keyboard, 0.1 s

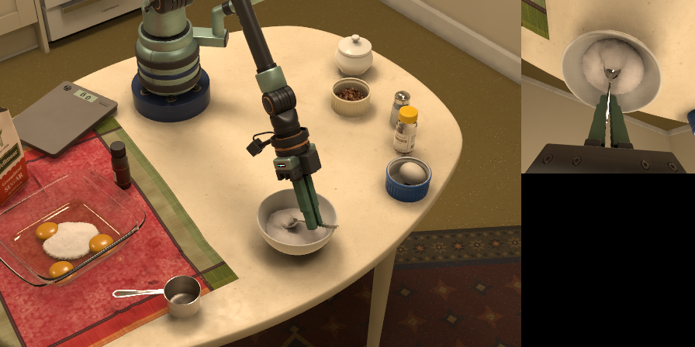R 91 1118 1086, 27 87 -42, 61 18 77, 6. Camera 1190, 0 68 74, 100 1 0

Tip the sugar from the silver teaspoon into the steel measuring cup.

> d2 r2 w2 i1 q3 j2 x5
